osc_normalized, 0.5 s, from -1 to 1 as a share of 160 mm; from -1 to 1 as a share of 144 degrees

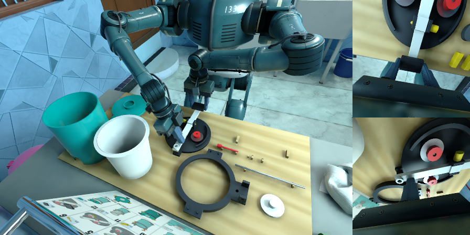R 506 10 64, 1 38 -93, -100 1 0, 0. L 308 7 62, 1 0 -100, -2 -100 0, 53. Base. Camera 874 213 583, -62 -36 -70, -42 90 -9

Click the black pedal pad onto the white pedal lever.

[0.000, 0.014, -0.072, 0.000, 0.000, 0.000, 0.99, 0.005, 0.001, -0.109, 0.000, 0.000, 0.000, 0.21, 0.000, 0.000, 0.000]
